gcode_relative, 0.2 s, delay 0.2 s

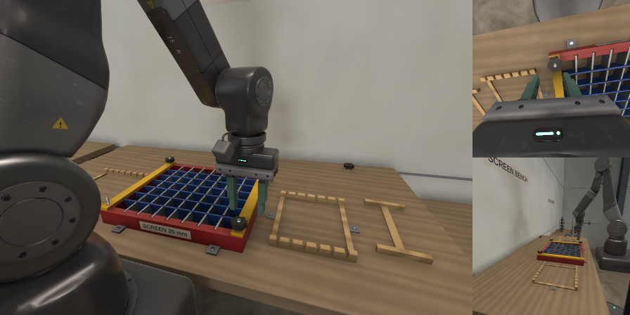R 316 -173 89, -2 0 -100, 6 100 0, 48. Base. Camera -61 -279 345, 88 30 -36, 31 -95 -2

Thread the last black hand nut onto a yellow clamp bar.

G91 G1 X52.6 Y-27.6 Z-0.4 A-0.7 B2.1 C16.0 S48.3
